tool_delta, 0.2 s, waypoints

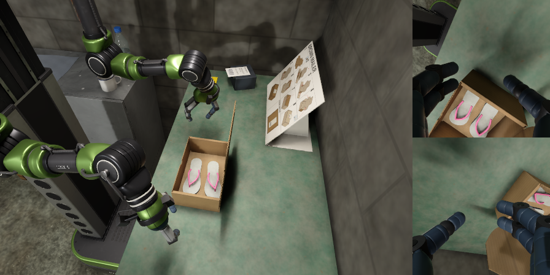R -89 611 260, 24 96 17, -37 -7 93, 40, tips 0 -29 145, 12 27 146, -12 28 146. L -29 656 696, -24 97 4, 94 22 26, 57, tips 0 37 145, 12 -37 147, -12 -36 146. Base. Camera 804, 0 75 66, 100 0 0

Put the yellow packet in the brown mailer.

R500500500500500500501t500500500i500500500m500500500 L584530505495498475506t500504500i500497500m500497500 B500500500
